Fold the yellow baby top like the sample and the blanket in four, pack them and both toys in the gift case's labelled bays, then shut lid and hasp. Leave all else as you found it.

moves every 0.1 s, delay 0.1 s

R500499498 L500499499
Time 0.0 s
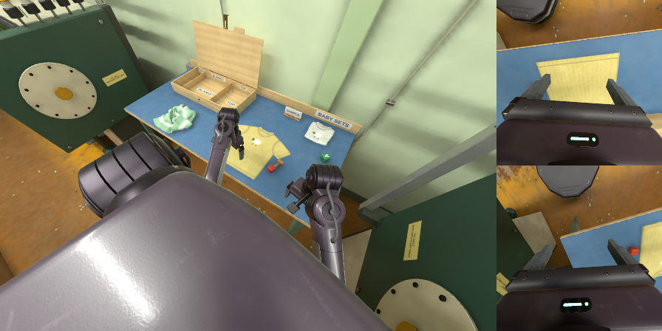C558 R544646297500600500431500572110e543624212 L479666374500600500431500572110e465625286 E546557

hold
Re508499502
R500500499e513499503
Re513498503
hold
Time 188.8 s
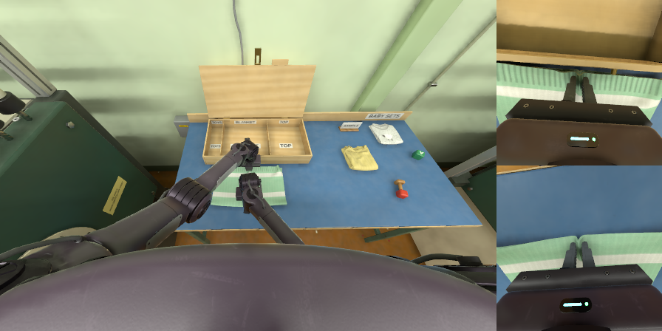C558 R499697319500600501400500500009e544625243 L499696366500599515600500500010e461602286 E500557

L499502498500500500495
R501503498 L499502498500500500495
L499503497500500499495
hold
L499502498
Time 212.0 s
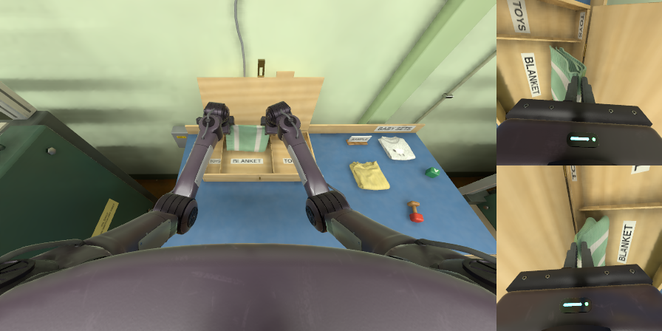C558 R521647399492584554496554416007e550608282 L474646400507584554495446584007e451609281 E500557

R500490524505501500500 L499491523505500500500e506482519
R500491523505501500500 L499491523505500500500
R500495520504500500500 L501495520504500500500
R501499516 L500499517503500500500
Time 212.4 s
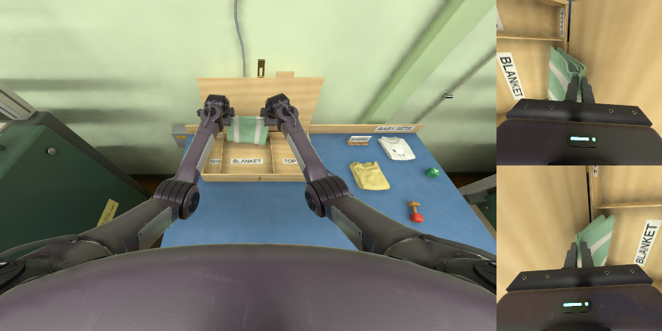C558 R520644410492580559495559419007e549601289 L474644410507580559495441581007e453602287 E500557

R500501515502500500500 L500501515
R500501516 L500501515502499500500
R500501516502500500500 L499501516503499500500
R500501514503501500500 L499502514
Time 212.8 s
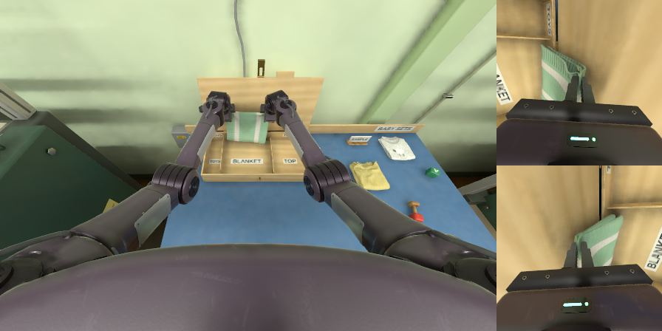C558 R520645418492579561495560420007e547592296 L473645418506579561495439579007e454593294 E500557

R500504506 L500503506
R500505498 L500505498
R501506494 L499507494
R501507494 L499506495
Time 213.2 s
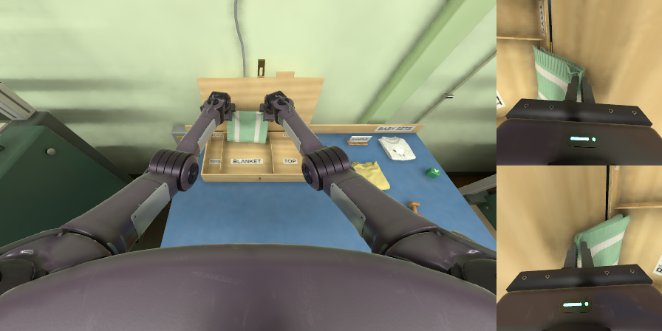C558 R520649420493578562495561421007e545587299 L474648420506578562495439579007e454587298 E500557

R501507495 L499506495
R501506495 L500506495
R500502495 L500504495
R500499495
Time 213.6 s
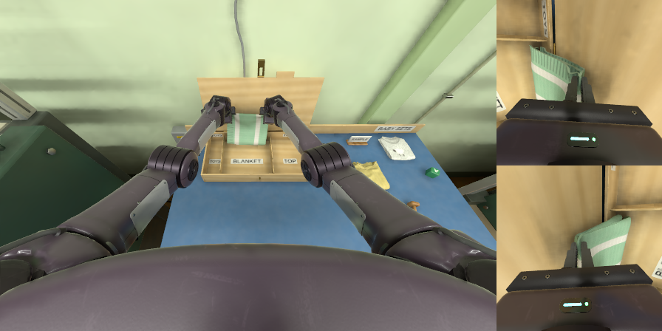C558 R520652420493578562495562421007e544584300 L474652420506578562495439579007e454585299 E500557

hold
hold
hold
hold
R502495492500500500500 L499496491
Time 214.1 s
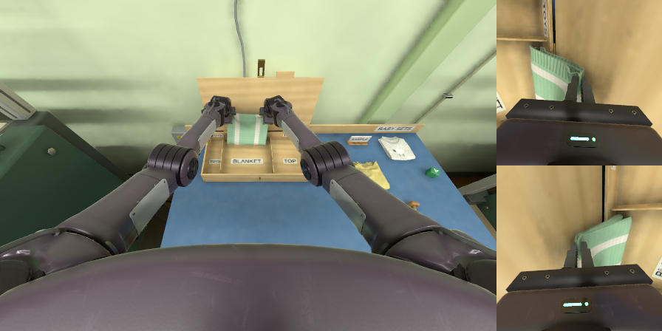C558 R520652420493578562495562421007e543584300 L474652420506578562495439579007e454584299 E500557

R502492487 L498493486
R501492483499500500500 L498493484500500499500
R501492484 L499492485
R501493487 L499494486499500500500
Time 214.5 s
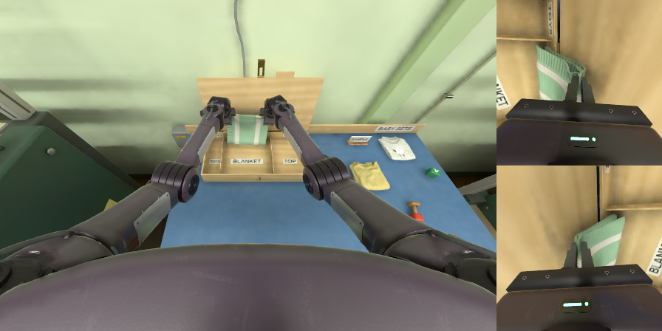C558 R520649415493579561495560420007e547595294 L473649415507579562494439579007e453597292 E500557

R501495488499500499500 L499496487
R500498488 L499498488499500500500
R500501487499499500500 L499501487
R501503486 L500502487499500500500
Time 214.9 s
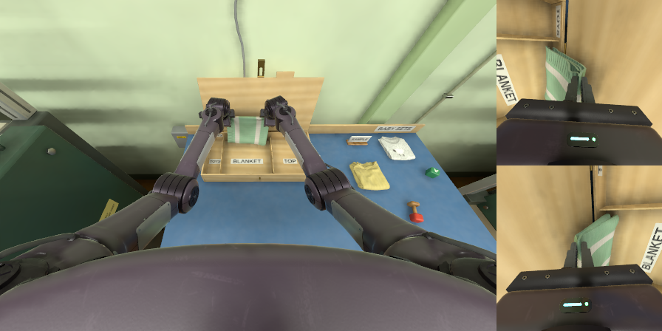C558 R521649410493580559496559419007e549601290 L473649410507580560494440580007e452602287 E500557

R501501487499500500500 L500503487499500500500
R501502487498500500500 L500502487499500500500
R500503487 L499502487498500500500
R500503487499500500500 L499503487
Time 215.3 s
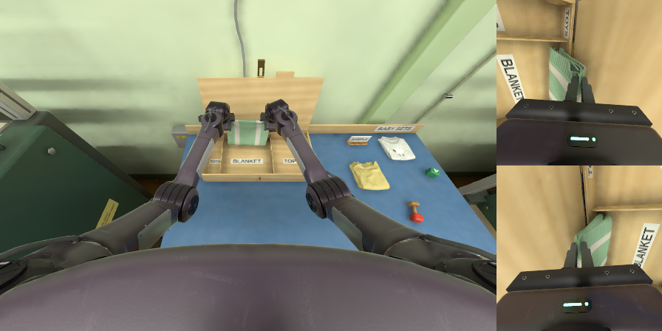C558 R521651406492581558496557418007e551605286 L473651405507581558495442582007e452606284 E500557

R500503487499500500500 L500503488499500500500
R500502487498500500500 L500503487498500500500e504504496
R500502487 L499502487
R500503488499500500500 L500503487499500500500
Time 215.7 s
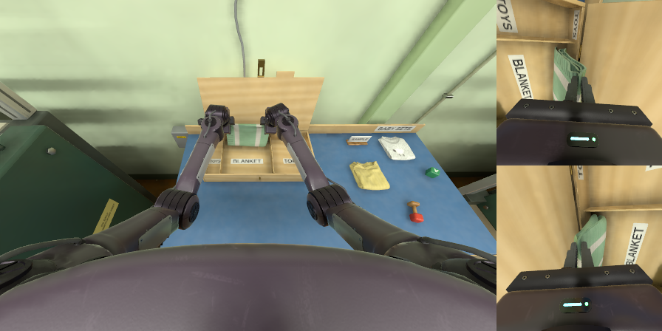C558 R521652400492583556496556417007e551608282 L473652401507582556495444583007e452609280 E500557

R501503488499500500500 L500502487498500500500
R500503487498500500500 L500502488
R500502487498500500500 L499503488499500500500
R500503487498500500500 L499503487498500500500
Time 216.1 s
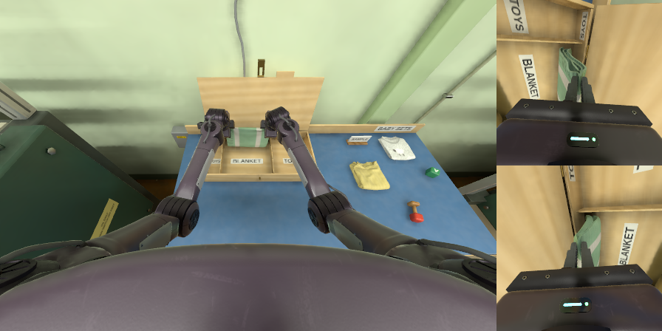C558 R521654396492584554496554416007e552611279 L473654396507583555495445584007e452612276 E500557

R500503488 L500503487
R500507487498500500500 L500507487498500500500
R500511485497500500500 L500512485497500500500
R500513485497499500500 L499513485497501500500
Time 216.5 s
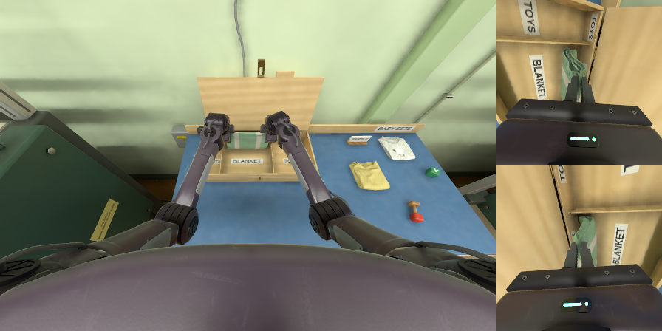C558 R521657390492585551496551414007e553614275 L473657390508585552495448585007e451615272 E500557

R500514485497499499500 L499513485497501500500
R500513485497500500500 L499513485497500500500
R500513486497500500500 L500513485497500500500
R500513485497500500500 L500513486497500500500
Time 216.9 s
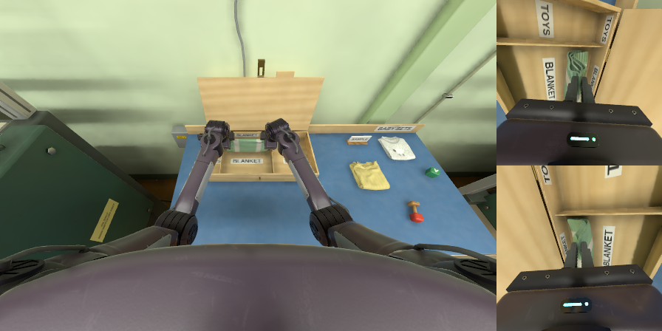C558 R521663384492588548496548412007e553616272 L473663384508587548496452588007e451617268 E500557

R500513485497500500500 L500513486497500500500
R500513485497500500500 L500513485497500500500
R500513486497500500500 L500513485497500500500
R500513487497499500500 L499513486497500500500
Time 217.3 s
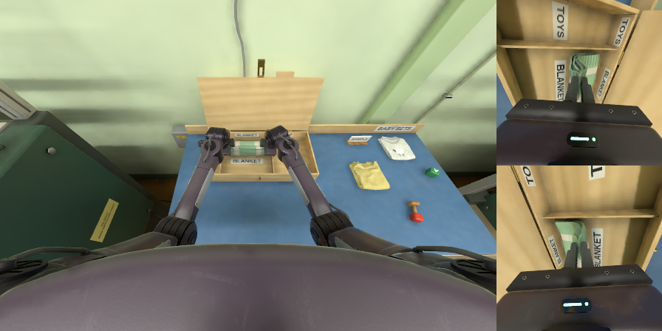C558 R521669378492589544496544410007e554618268 L473670378508589544496456590007e450619265 E500557

R501513488 L499513489
R501513489498500500500 L500513489498501500500
R500513489 L500513489497501500500
R500513489498500500500 L500513489
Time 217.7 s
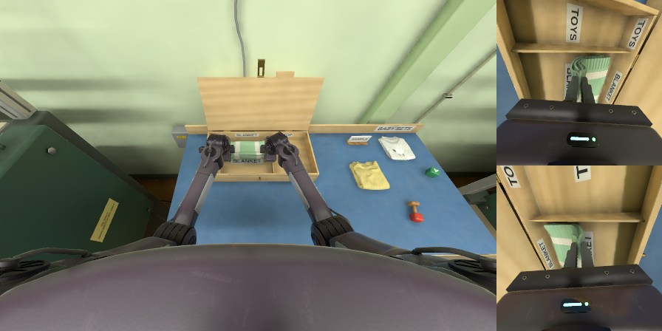C558 R521676374491591541497541409007e554619265 L473676374508591541496459591007e450620262 E500557

R500513488497500499500 L500513488498500500500
R500513488 L500512488498500500500
R500513488498500500500 L499512489498500500500
R500513489498500500500 L499514489498500500500e504500497
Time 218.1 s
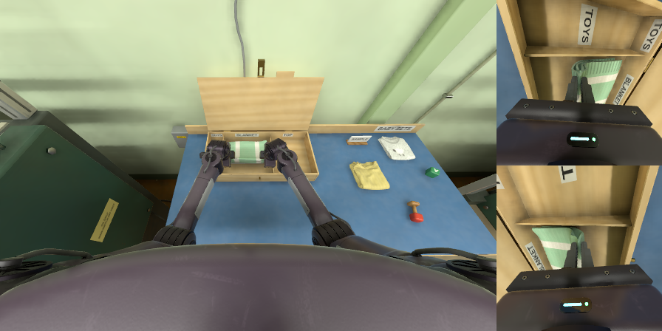C558 R521682369492592538497538408007e555620263 L473682369508592539496461592007e450621259 E500557

R500513489498500500500 L500514489498500500500
R501513489498500500500 L501513489498500500500
R500513489498499500500 L500512488498500500500
R500513488498499500500 L499513488497500500500
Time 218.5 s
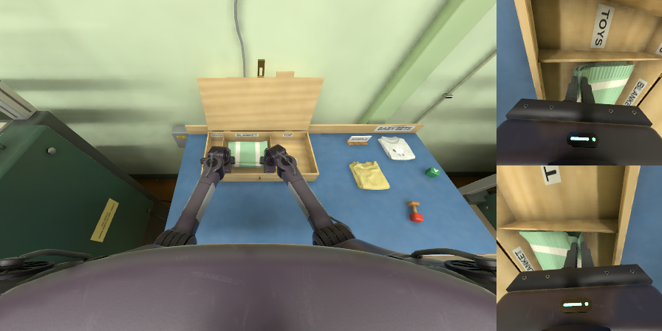C558 R521688365492593536498536407007e555621261 L473688365508593536496464593007e451622257 E500557

R500512489498500500500 L499512489
R500507493 L499507494
L500502497
L500500498499500500500
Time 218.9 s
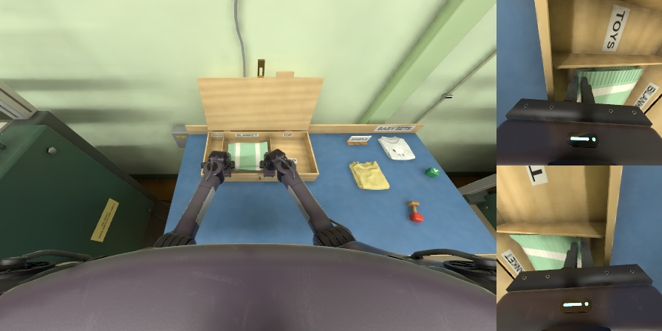C558 R521691363492593535498535406007e555622260 L473691363509593535496465594007e451622256 E500557

hold
hold
R500500499499500500504 L499499500500500500505
R500500501499500500516 L499498502500500500516
R500499502 L500498503
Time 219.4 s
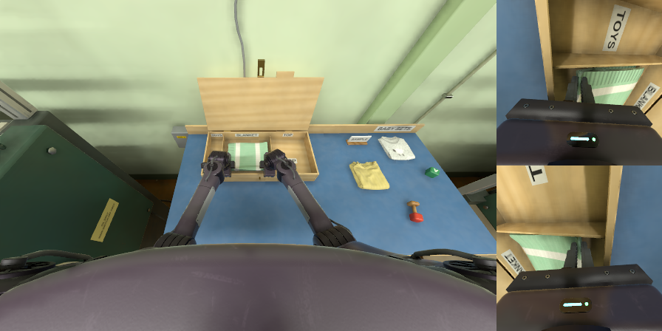C558 R521691363492593535498535406007e555622260 L473691363509593535496465594007e451622257 E500557

R500498502499500500528 L500497503500500500528
R500498502 L500497503
R500497503500500500527 L500497503500500500514
R500497503 L500497502
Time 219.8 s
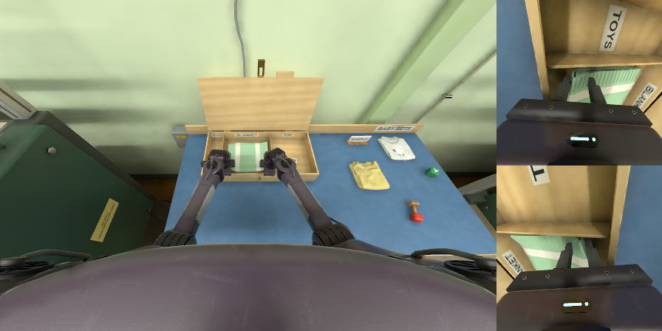C558 R521691364492594534498534406041e555621262 L473691364509593535497466594042e451622258 E500557

R500497502 L500497502
R500497501
L500498500
R500498500 L500497500
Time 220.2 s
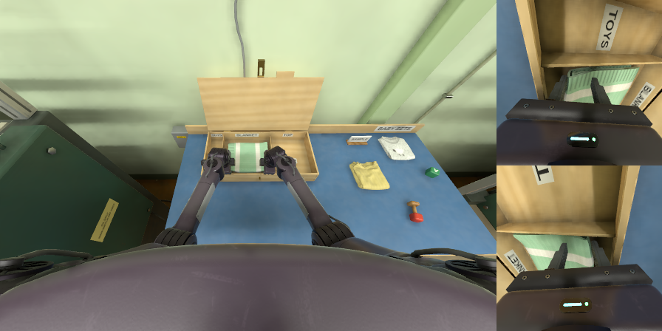C558 R521690365492594534498534406046e554621262 L473690365509594534496466594046e451621259 E500557

R500496499 L500496500
R500490499497500500500 L500491498497500500500
R500485498495500500500 L500484497495501500500
R500481498494500500500 L500481498494501500500
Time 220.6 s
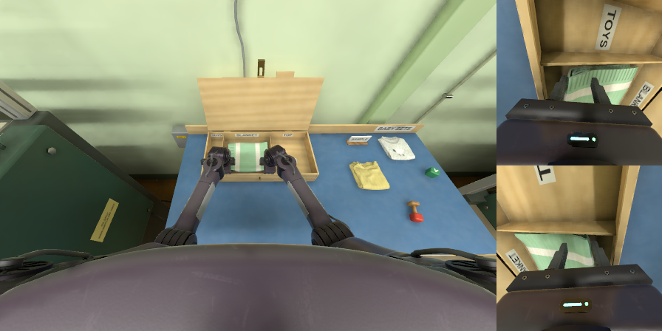C558 R521687366492595531498531405046e553620263 L473687365509594532497468595046e451621260 E500557

R500481497493499500500 L499482497493501500500
R499481497493499500500 L500481498494501500500
R500481497494500500500 L500480497494500501500
R500478494 L500478493
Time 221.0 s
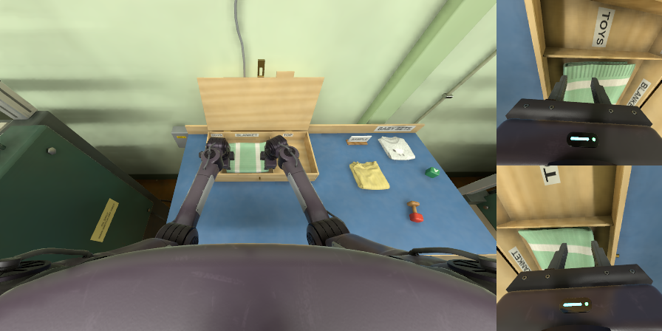C558 R521679364491597522498522402046e550619266 L473679365509597523498477597046e452620263 E500557

R500476490499500500500 L500476490499500500500
R500475486 L500476487
R500475487 L500476487
R500476488 L500476488
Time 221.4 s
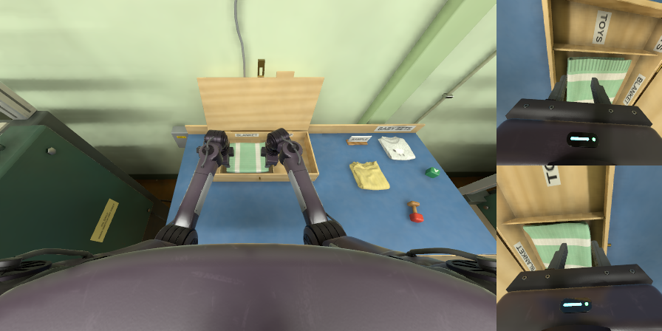C558 R521669361491598520498520402046e548621262 L473669361509597521498479598046e451621259 E500557

R500478490 L500478490
R500486494 L499486494
hold
hold
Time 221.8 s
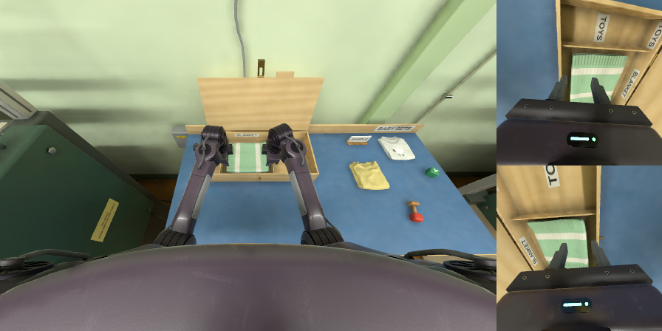C558 R521661357491598520498520402046e547621260 L473662358508597521498479598046e450622258 E500557

hold
hold
hold
L501499499
hold
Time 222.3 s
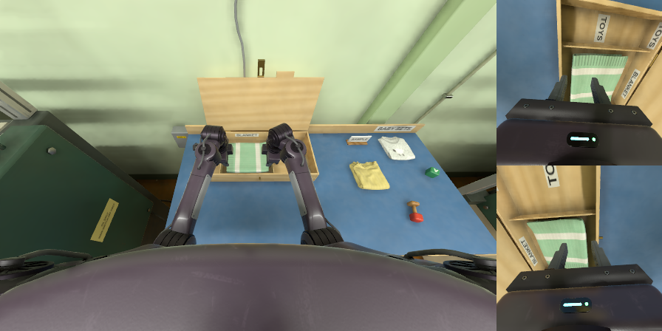C558 R521661357491598520498520402046e547621260 L473662357508598521498480598046e451622258 E500557

hold
hold
B500499500
B500494500
B500488500
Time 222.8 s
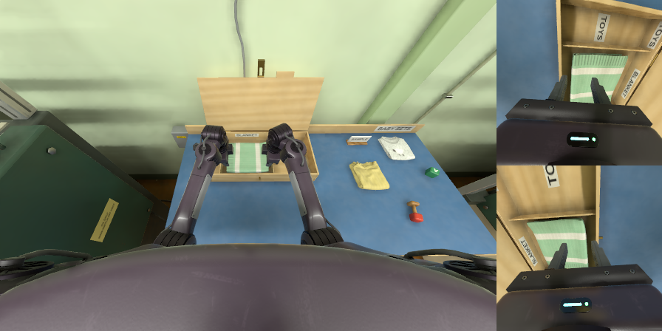C558 R521661357492598520498520402046e548621260 L474662358509597521498480598046e451622258 E500557

B500482500
B500476500
B500470500
B500465500
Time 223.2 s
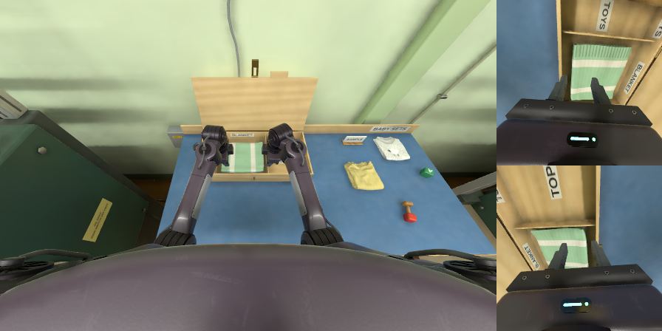C558 R521662357492598520498520402046e547621260 L474662358509597521498480598046e451622258 E500557

B500460499
B500455499
B500451500
B500447500
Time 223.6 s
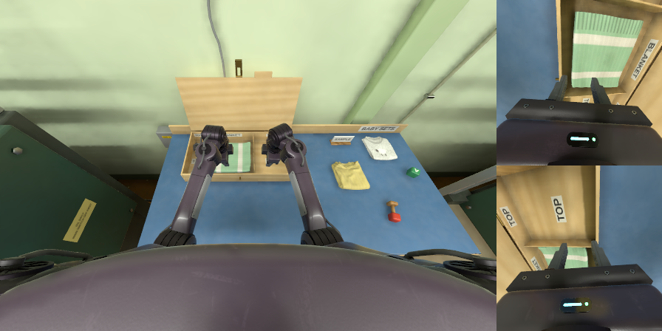C558 R521662357491598520498520402046e547621260 L474662358509597521498480598046e451622258 E500557

B499443500
B499440500
B500438500
B500436499
